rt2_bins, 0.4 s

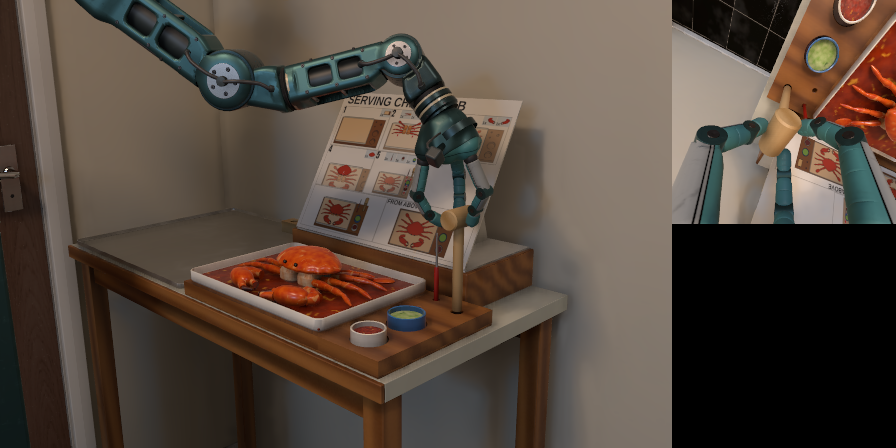R 540 -408 181, 18 4 -98, -20 98 0, 38, tips 0 -30 152, 22 13 151, -24 14 152. Base. Camera -120 -1235 434, 47 85 -25, 87 -49 -2

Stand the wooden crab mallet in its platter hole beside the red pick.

0 128 128 120 128 128 128 216 128 128 128 128 128 128 128 128 128 128 128 128
